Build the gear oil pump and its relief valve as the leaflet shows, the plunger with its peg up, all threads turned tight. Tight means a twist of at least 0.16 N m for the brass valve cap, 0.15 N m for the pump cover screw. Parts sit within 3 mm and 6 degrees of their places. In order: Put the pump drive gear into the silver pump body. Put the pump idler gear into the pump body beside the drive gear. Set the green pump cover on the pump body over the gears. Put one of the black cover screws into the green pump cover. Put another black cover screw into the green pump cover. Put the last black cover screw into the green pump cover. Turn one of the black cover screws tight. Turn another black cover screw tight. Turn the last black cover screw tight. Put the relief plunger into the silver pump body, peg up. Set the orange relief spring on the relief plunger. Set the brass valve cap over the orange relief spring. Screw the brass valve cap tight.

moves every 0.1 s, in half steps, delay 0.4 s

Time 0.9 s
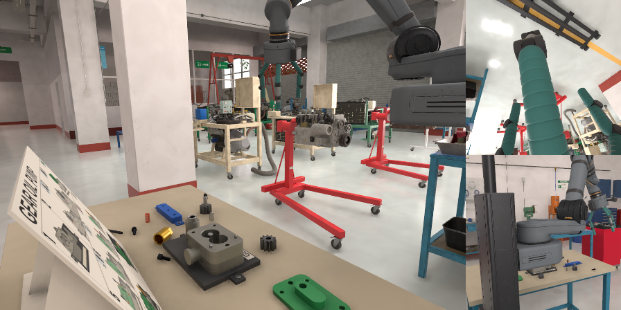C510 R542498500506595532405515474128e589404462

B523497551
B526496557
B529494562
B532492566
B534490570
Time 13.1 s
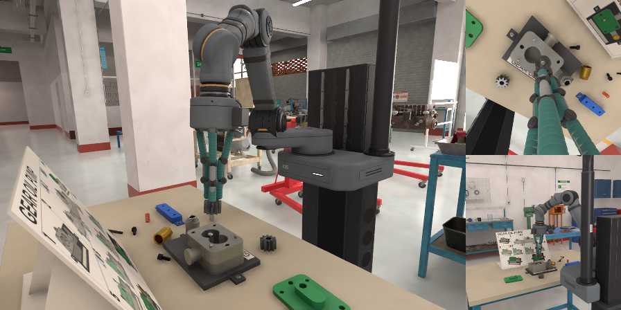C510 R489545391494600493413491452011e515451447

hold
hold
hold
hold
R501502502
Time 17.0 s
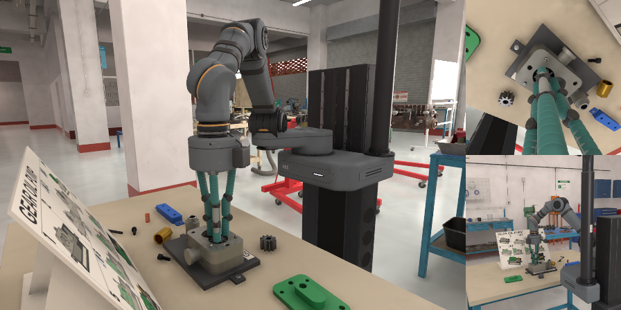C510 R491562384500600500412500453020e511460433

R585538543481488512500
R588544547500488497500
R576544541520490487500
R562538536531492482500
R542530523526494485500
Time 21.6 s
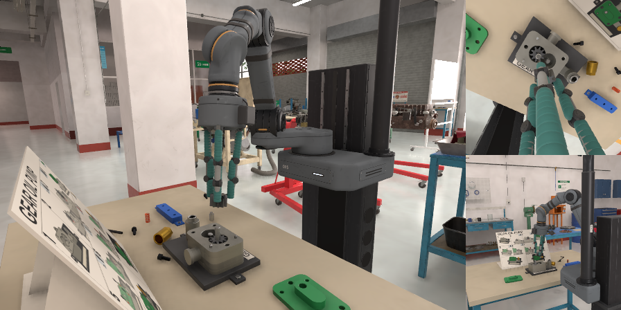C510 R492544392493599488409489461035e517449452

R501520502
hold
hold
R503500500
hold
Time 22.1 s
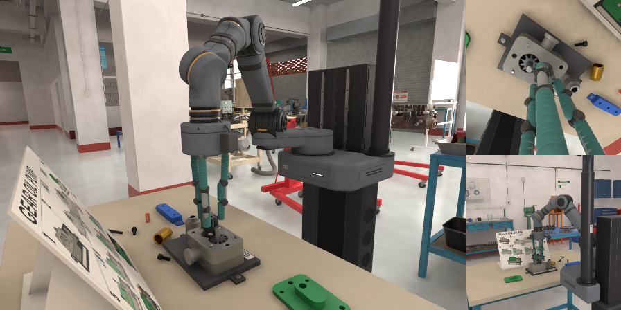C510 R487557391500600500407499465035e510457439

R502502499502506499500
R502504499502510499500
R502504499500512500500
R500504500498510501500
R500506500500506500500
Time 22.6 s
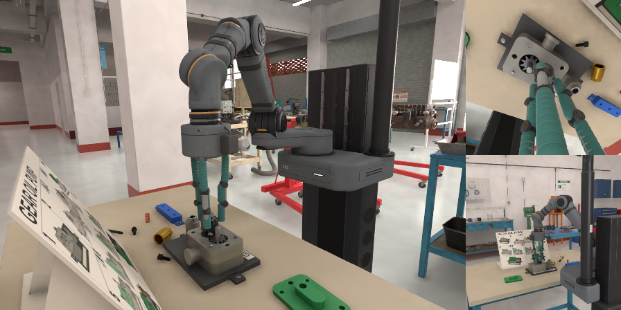C510 R487557391500600500406500465035e510457439

R500510500
R499510498
R500510500
R500512500
R500500500
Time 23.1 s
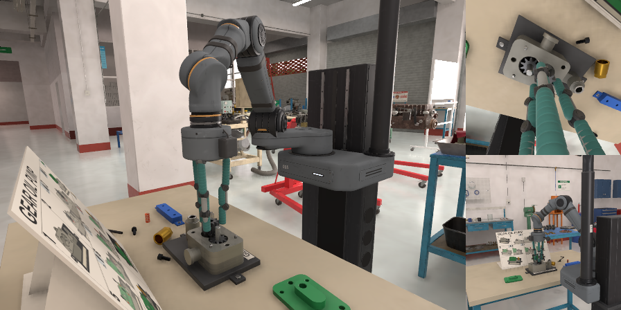C510 R487559390500600500404500473035e509458438

hold
hold
hold
hold
hold
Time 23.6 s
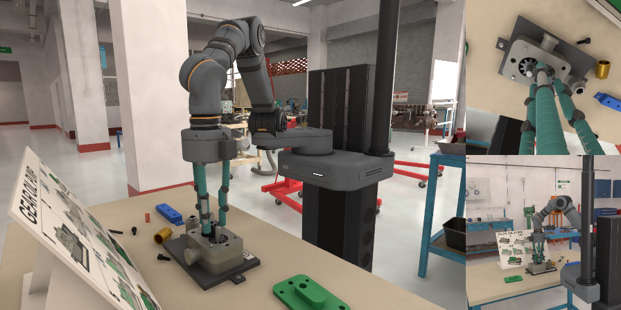C510 R487560390500600500404500473035e509458438

R500492500
R500486500
R500488500
hold
hold
hold
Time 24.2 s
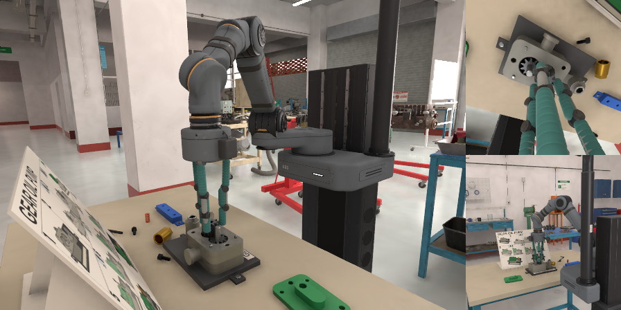C510 R487559390500600500404500473035e509458438

R500500500
R498502501498496501500
R497504500
R500508500
R500510500
R500510500
R500510500
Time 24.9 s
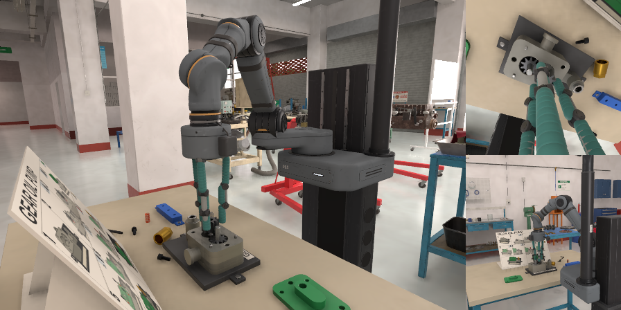C510 R487558390500600500404500472035e510457438

R500514500
R500500500
hold
hold
hold
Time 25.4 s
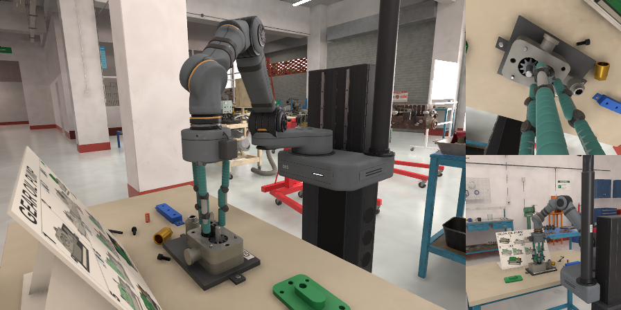C510 R487560390500600499404499471035e509458438

hold
hold
R500492500
R500486500
R499488498
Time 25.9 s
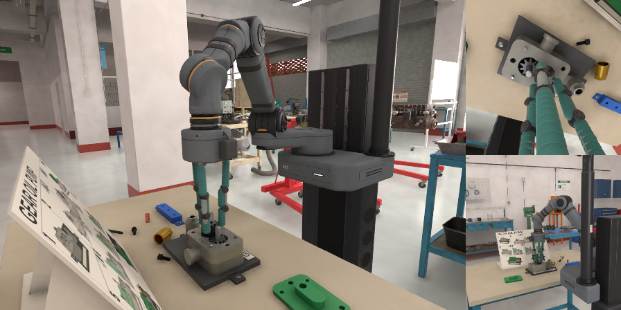C510 R487560391500600499404500471035e509458438

hold
hold
hold
hold
R503500500498502501500
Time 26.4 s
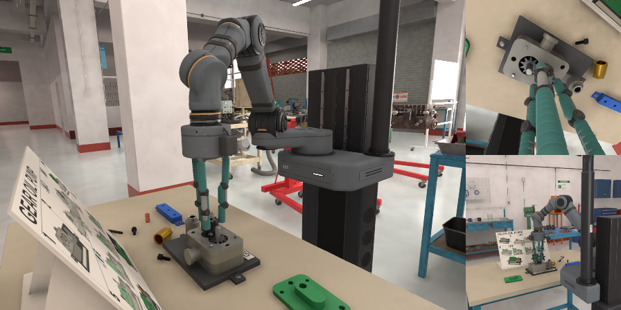C510 R487558390500600499404500471035e510457438

R503502500
R501506502
R500510500
R500510500
R500510500
R501510502
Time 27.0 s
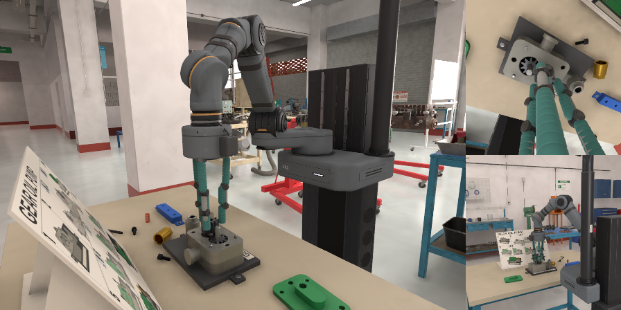C510 R487558390499600499404499472035e510457439

R500500500
hold
hold
hold
hold
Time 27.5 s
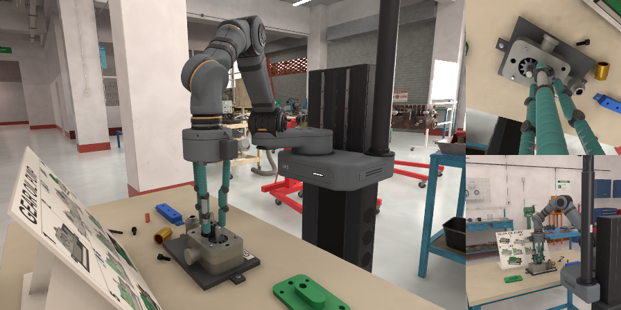C510 R487560390499600498404498472035e509457438

hold
R501492502
R501486502
R500488500
hold
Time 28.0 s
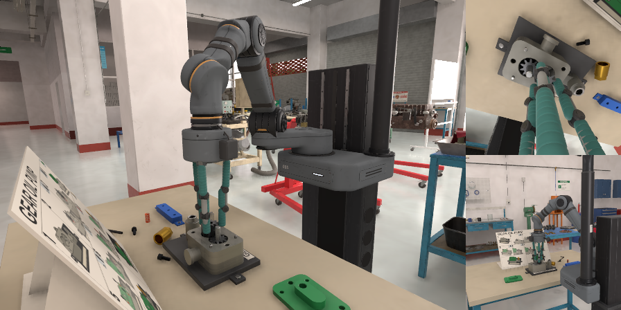C510 R487560390499600499404499472035e510457438

hold
hold
R500498500500502500500
R500500500500508500500
R500500500500512500500
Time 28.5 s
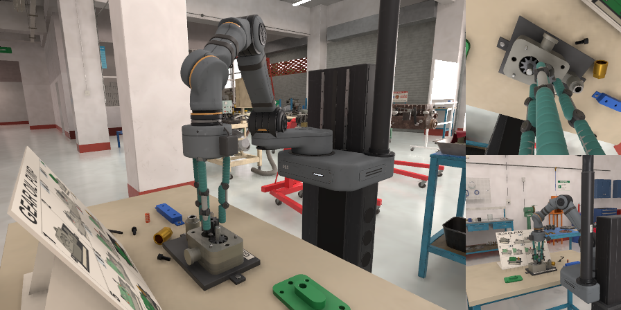C510 R487558390499600499404499472035e510457439

R500500500502514499500
R500500500502516499500
R500502500500516500500
R500502500500514500500
R500504500500508500500
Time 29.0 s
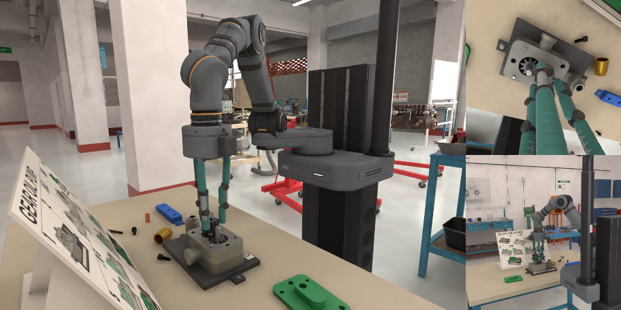C510 R487558390499600499403499477035e510457439

R500508500
R500512500
R500510500
R500510500
R500510500
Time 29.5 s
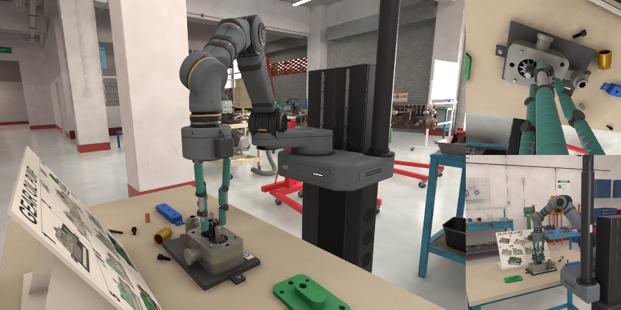C510 R487559390500600500401500489035e510457438

R500510500
R500510500
hold
hold
hold
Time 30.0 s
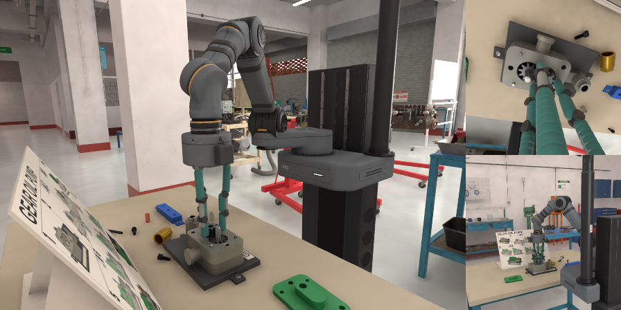C510 R487562390500600500401500489035e509458437

R500500500500500500510
hold
hold
hold
hold
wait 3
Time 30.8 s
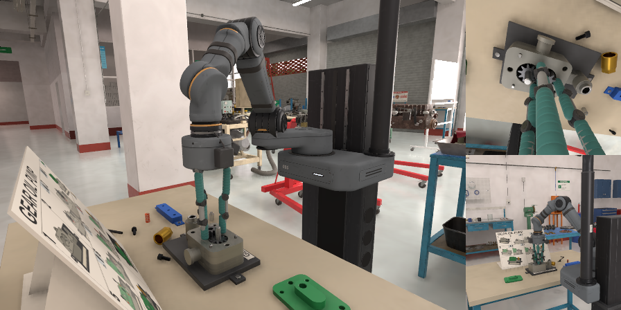C510 R487563390500600500401500489035e509459436

hold
hold
R500488500500500500511
R500470500
R502448499
R508434494495498504500
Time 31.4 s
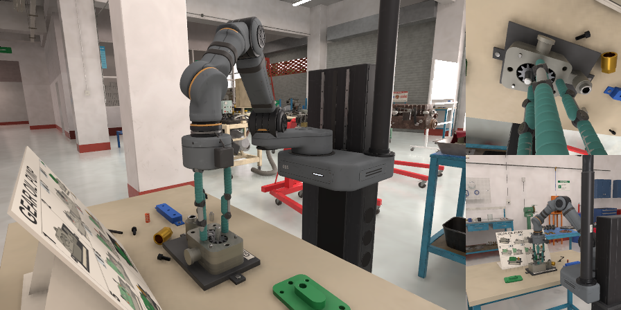C510 R487563390500600500401500489045e509459436

R530446470480492513500
R555470446467484522500
R571504431464480522500
R579530425472478516500
R581544424483476508500
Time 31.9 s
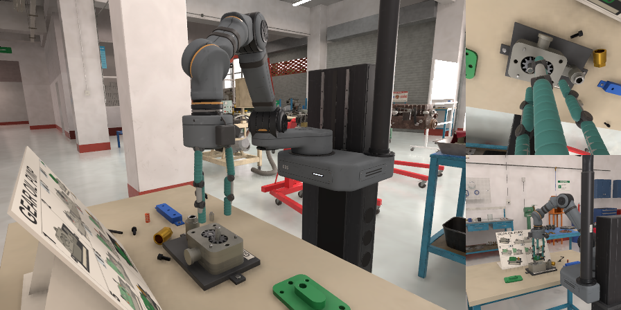C510 R487553390499600498401498489056e511455440

R585546426496476501500
R584546429511476494500
R581546431524478492500
R571542441534480489500
R559536455537484489500
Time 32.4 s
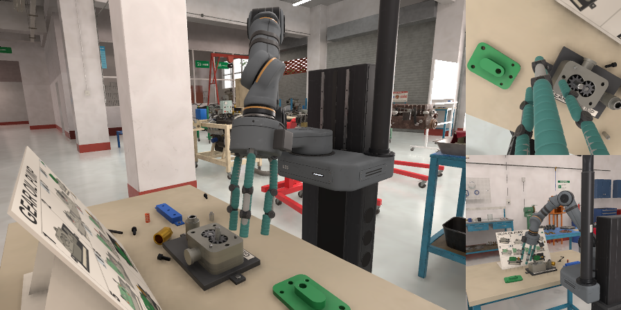C510 R508556370487595470407478472056e523451442

R540528473528490491500
R522522486516494495500
R506512495
hold
hold
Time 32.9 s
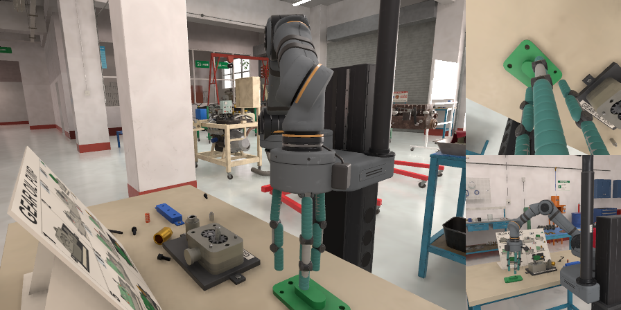C510 R528567355499600496412497452056e531464413

hold
R500514500
R500528500
R500532500
R499528498
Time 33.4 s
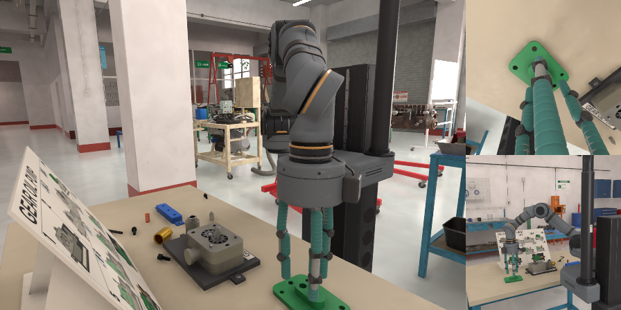C510 R529569354500600500413500451056e532468407

R500516500
hold
hold
R500500500500500500477
hold
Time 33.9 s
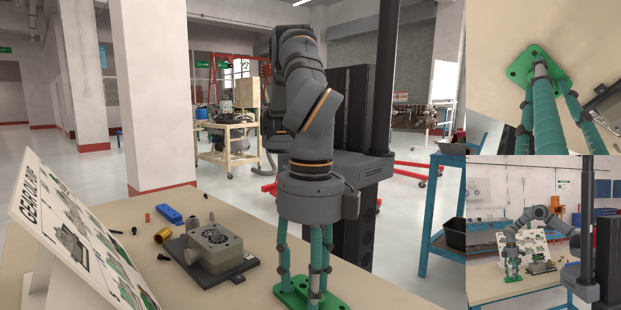C510 R529576354500600500413500451056e532471405

hold
hold
hold
hold
hold
hold
